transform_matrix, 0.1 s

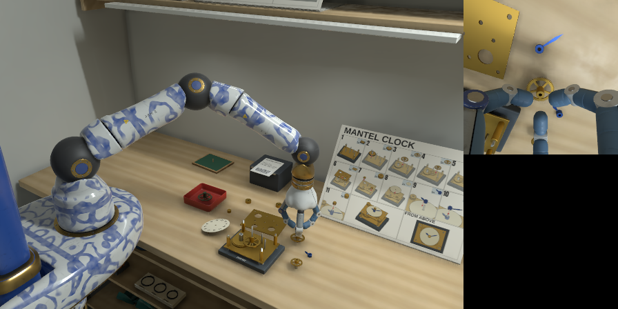R 449 -420 45, -1 -1 -100, -9 -100 1, 22, tips 0 -19 133, 17 10 133, -16 9 133. Base. Camera -446 -791 766, 74 50 -45, 56 -83 0
matrix: 0.996 -0.085 -0.006 0.449 -0.085 -0.996 -0.007 -0.420 -0.005 0.007 -1.000 0.045; gripper: 0.022; thumb: 0.000 -0.019 0.133; index: 0.017 0.010 0.133; middle: -0.016 0.009 0.133
base: 0.000 0.000 0.000

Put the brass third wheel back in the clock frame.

matrix: 0.996 -0.084 -0.006 0.449 -0.084 -0.996 -0.006 -0.419 -0.005 0.007 -1.000 0.028; index: 0.016 0.010 0.133
